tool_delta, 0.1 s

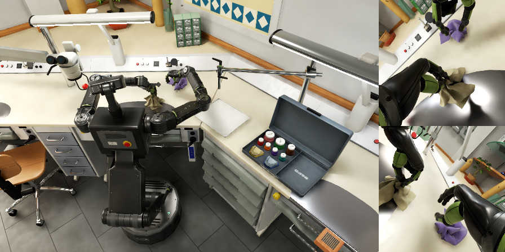R -209 1114 1551, -29 94 19, -78 -35 52, 28, tips 15 25 124, 24 68 125, 6 68 125, -10 40 66, -21 39 60. L -337 1159 1465, 0 100 0, -15 0 -99, 0, tips 17 -45 123, 29 -53 126, 7 -51 124, -10 -43 56, -22 -42 51. Base. Camera 1235, -4 71 70, 100 6 0

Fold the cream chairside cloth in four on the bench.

R500500500500500500501t500500500i500500500m500500500l500500500 L499500512t503470484i490517492m498514492r500500500l501500501 B500500500
